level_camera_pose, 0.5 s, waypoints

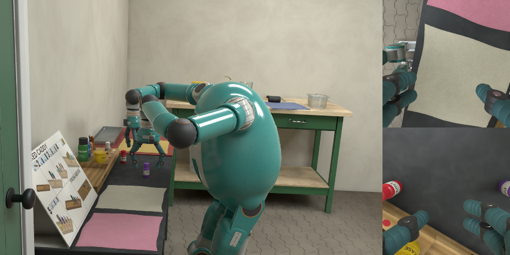R -253 543 1965, 0 100 0, 62 0 -79, 40, tips 0 -29 145, 12 28 147, -12 28 147. L -141 501 1555, -1 100 0, -98 -1 -21, 69, tips 0 44 145, 12 -42 146, -12 -42 146. Base. Camera 1461, 1 22 98, 100 -5 0
R437636741500600500562500421040t500500500i500500500m500500500 L465625639499600500402499479069t500500500i500500500m500500500 B500500500

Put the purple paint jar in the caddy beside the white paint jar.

R456642716500600500562500421040 L465625639499600500402499479070t500501501
